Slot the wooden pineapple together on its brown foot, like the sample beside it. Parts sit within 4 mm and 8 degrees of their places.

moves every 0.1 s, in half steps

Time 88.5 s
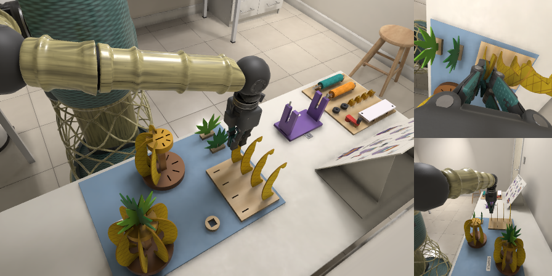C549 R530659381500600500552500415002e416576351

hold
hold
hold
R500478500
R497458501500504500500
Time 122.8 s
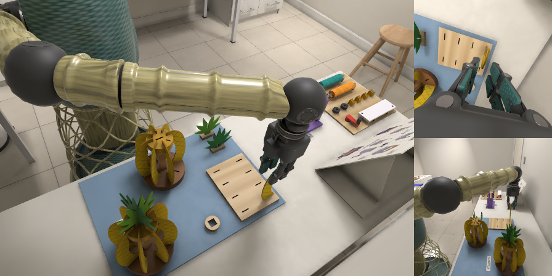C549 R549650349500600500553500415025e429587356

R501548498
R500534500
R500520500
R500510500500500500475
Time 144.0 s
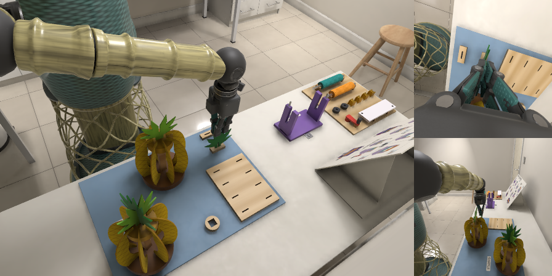C549 R518663397500600500552500415002e413569353

R485430495500516500500
R470414489500532500500
R456402481500546500500e439424510
R449396478500556500500
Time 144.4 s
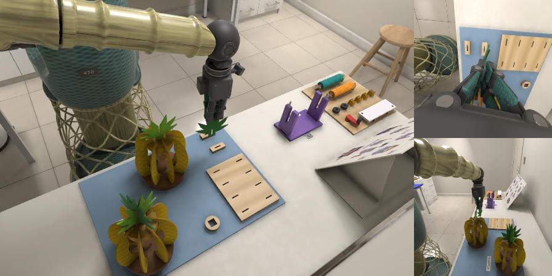C549 R511644394501600500527499404002e404556354

R447394477500562500500
R443396475502568501500
R440396472502572501500
R437398470499572502500
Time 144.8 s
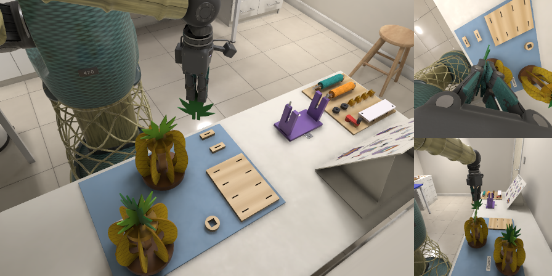C549 R498620388501600500475500403002e386539358

R433402469499572502500
R433408464502570501500
R432422461502566501500
R434440460499560502500
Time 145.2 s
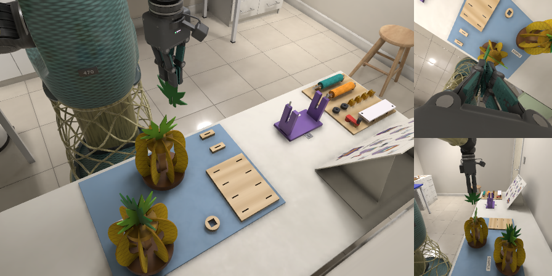C549 R483602380501600500430501428002e367526366

R442470464499550502500
R453494468499540502500
R474506480499522502500
R492508494
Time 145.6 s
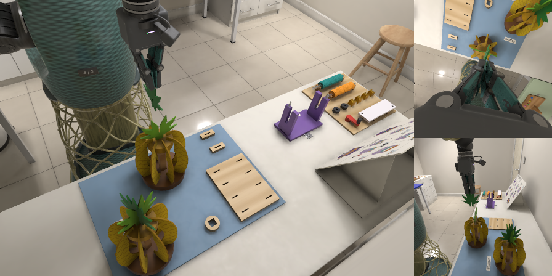C549 R475600375500600500415500447002e356521369

R502506501500500500500
hold
hold
hold
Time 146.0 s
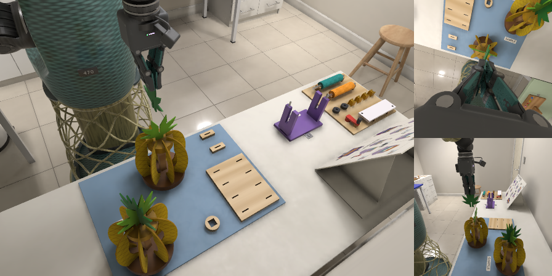C549 R475601375501600500415500447002e356521369

hold
hold
hold
R505504493500502500500
R509510489502502501500
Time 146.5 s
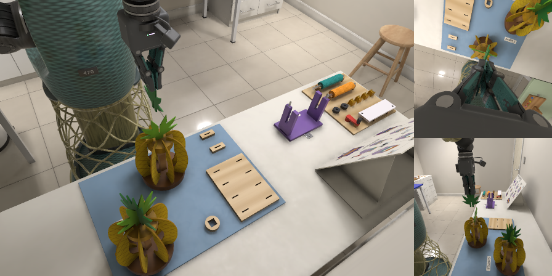C549 R475601374501600500415500448002e357522369

R510520487
R507530488
R504540495
R502544501
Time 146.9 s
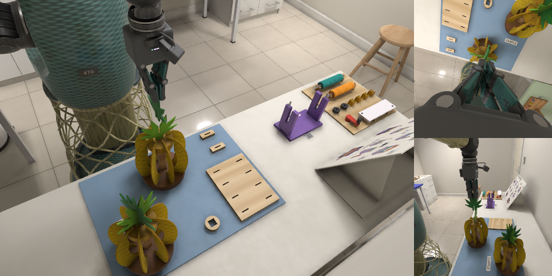C549 R477606372500600501415500448002e359524366

R502542501
R500538500
R498528499
R499518502
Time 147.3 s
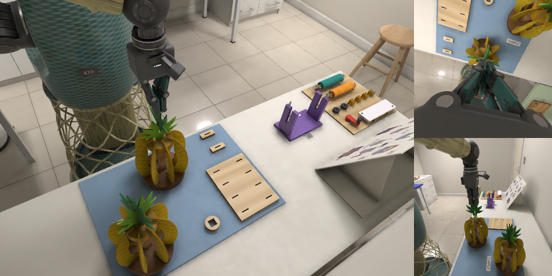C549 R477616372500600501415500448002e361526365

R499510502
hold
hold
hold
R502500501
